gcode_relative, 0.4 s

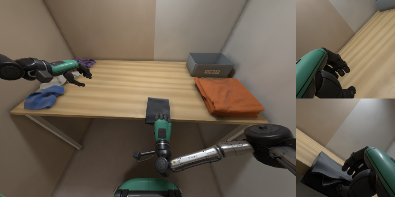R 424 -53 28, 76 -5 -64, 64 -4 77, 28, tips 15 26 124, 20 69 124, 3 69 124, -12 64 122, -28 65 110. L 521 294 225, 32 -14 -94, -85 40 -35, 31, tips 15 -24 124, 21 -69 125, 4 -69 125, -13 -70 122, -28 -72 109. Base. Head 0 39. Camera 139 0 499, 69 0 -72, 0 -100 0

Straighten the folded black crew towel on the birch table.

T1 G91 G1 X-6.7 Y-0.4 Z1.7 A0.0 B-0.6 C0.0 S75.0
T1 M100 (thumb) 0.9 -14.0 1.2
T1 M100 (index) 1.4 12.2 2.6
T1 M100 (middle) 2.7 17.0 1.1
T1 M100 (ring) -0.1 19.3 0.2
T1 M100 (little) 0.8 18.8 -1.0
T2 G91 G1 X0.0 Y0.0 Z0.0 A0.0 B0.0 C0.0 S30.7
